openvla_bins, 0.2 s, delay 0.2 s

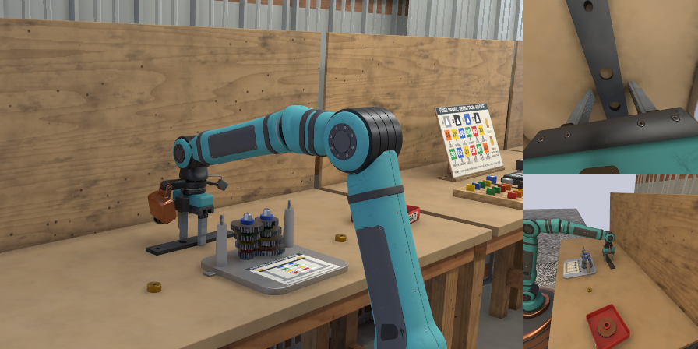R -178 163 1739, -3 98 19, 71 16 -68, 62. Camera 525, 3 -98 -20

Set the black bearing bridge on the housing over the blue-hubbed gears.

128 128 128 130 128 128 50
